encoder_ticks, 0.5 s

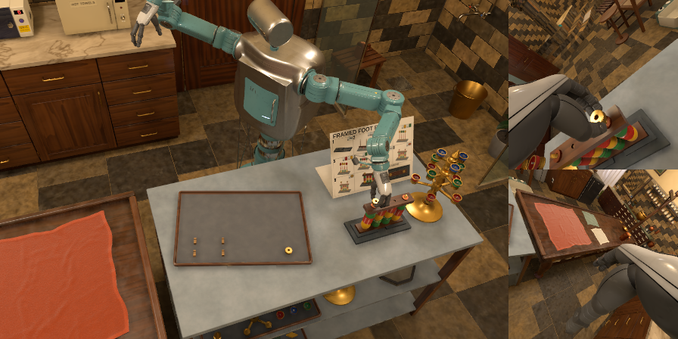R joints 122 59 -54 93 84 -115 31, 445 -363 1315, 0 0 -100, 100 0 0, 96, tips 15 -12 123, 21 106 124, 4 106 125. L joints 98 120 -88 108 61 -70 56, 266 690 1008, -1 0 -100, -45 -89 0, 19, tips 14 -29 124, 24 -62 125, 7 -64 125. Torso joints 292. Base. Camera 1384 906 2281, -54 -39 -75, -64 76 7
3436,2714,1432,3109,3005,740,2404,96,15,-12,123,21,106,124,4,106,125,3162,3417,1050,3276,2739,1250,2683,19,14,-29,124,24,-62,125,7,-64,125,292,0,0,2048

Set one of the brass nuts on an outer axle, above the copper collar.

3436,2713,1432,3109,3005,740,2404,96,15,-12,123,21,106,124,4,106,125,3159,3417,1031,3275,2729,1270,2693,4,19,-55,115,21,-48,120,6,-53,121,292,0,0,2048
